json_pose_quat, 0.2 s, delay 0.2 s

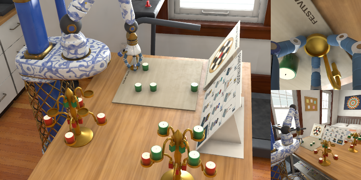R 337 139 23, 0 -1 -100, -40 92 -1, 41, tips 0 -27 146, 26 15 146, -24 14 146. Base. Camera 833 -1457 1050, -24 78 -58, 97 25 -6
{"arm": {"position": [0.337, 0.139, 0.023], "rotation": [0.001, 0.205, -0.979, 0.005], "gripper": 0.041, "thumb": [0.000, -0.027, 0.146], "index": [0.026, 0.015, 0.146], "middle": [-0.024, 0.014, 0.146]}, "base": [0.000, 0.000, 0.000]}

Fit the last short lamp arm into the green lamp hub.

{"arm": {"position": [0.337, 0.138, 0.056], "rotation": [0.002, 0.203, -0.979, 0.004], "gripper": 0.026, "thumb": [0.000, -0.011, 0.140], "index": [0.007, 0.004, 0.138], "middle": [-0.007, 0.004, 0.138]}}
